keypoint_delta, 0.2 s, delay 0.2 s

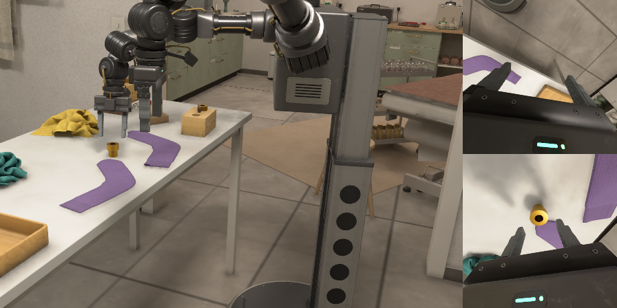R -363 521 1588, -1 98 -21, 100 0 -6, 63. L -161 317 1085, 0 100 0, -7 0 -100, 110. Base. Camera 601, 2 34 94, 100 -5 0

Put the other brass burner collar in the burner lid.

R500534502 L500500501 B500500500
